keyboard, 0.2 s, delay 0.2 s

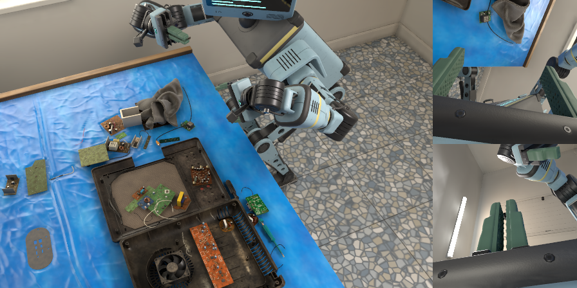R -89 807 1126, 69 -13 -71, 14 99 -5, 5. L 39 924 969, -51 66 55, -38 -75 55, 90. Camera 1188, 1 75 66, 100 -1 0

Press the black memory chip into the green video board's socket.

R> x1 L> d16 f28 s30 k7 e1 l4
